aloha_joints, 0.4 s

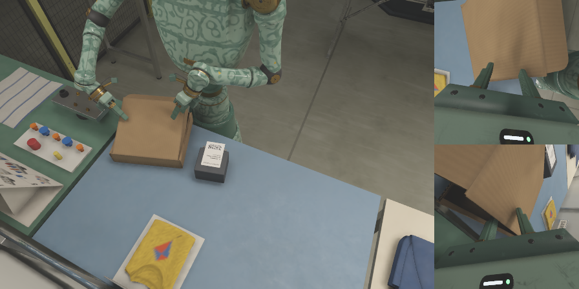R joints 16 46 -39 87 114 -67 -142, 377 -216 115, 7 72 -69, 27 65 71, 40. L joints -2 13 -43 122 39 -96 -21, 291 9 162, 32 -39 -86, -93 6 -37, 55. Torso joints 515. Base. Camera 900 502 1060, -49 -26 -83, -43 90 -3
[-0.032, 0.232, -0.758, 2.137, 0.682, -1.684, -0.371, 0.50, 0.272, 0.811, -0.676, 1.512, 1.990, -1.177, -2.478, 0.37, 0.515, 0.000, 0.000, 0.000]

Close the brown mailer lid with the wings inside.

[-0.031, 0.201, -0.761, 2.077, 0.646, -1.659, -0.348, 0.50, 0.272, 0.810, -0.675, 1.511, 1.995, -1.177, -2.479, 0.36, 0.515, 0.000, 0.000, 0.000]
